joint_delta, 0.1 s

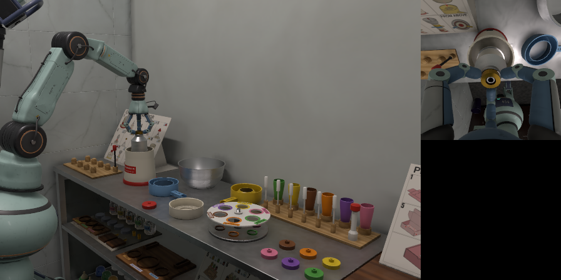R joints -9 16 90 -2 63 133, 486 73 223, 0 0 -100, -55 -83 0, 38, tips 0 -27 132, 23 14 133, -23 14 133. Torso joints 214. Base. Camera -517 -1433 567, 68 71 -20, 72 -69 1

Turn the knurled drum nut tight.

R500500500501500244499t500499500i500500500m500500500 B500500500
